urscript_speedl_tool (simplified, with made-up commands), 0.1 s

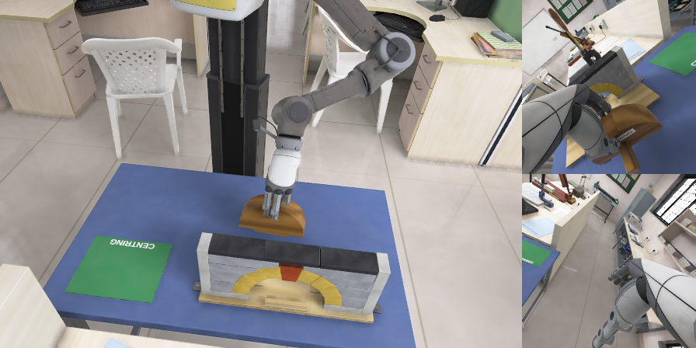R -646 304 985, 0 100 0, -39 0 -92, 104, tips 9 -10 133, 25 112 135, 7 113 135, -11 113 131. L 59 670 648, 0 100 0, 18 0 98, 42, tips 14 -22 134, 26 -80 135, 7 -80 135, -11 -47 60. Base. Camera 799, 3 66 75, 100 -4 0

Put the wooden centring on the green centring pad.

right: speedl(in_tool([0.000, 0.000, 0.000, 0.00, 0.00, 0.00]), a=5)
right: rq_move(0)
right: set_thumb([0.000, 0.000, 0.000])
right: set_index([0.000, 0.000, 0.000])
right: set_middle([0.000, 0.000, 0.000])
right: set_ring([0.000, 0.000, 0.000])
left: speedl(in_tool([0.153, -0.082, -0.027, 0.00, 0.00, -0.04]), a=5)
left: rq_move(190)
left: set_thumb([0.000, 0.000, 0.000])
left: set_index([0.000, 0.000, 0.000])
left: set_middle([0.000, 0.000, 0.000])
left: set_ring([0.000, 0.000, 0.000])
set_base([0.000, 0.000, 0.00])
